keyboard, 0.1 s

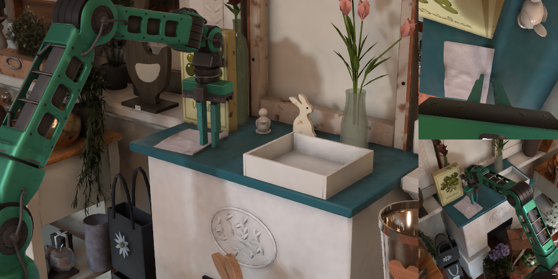R -20 618 1740, 0 100 0, 83 0 -56, 25. Camera 632, -1 33 94, 100 3 0

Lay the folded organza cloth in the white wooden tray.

> a1 w1 x12
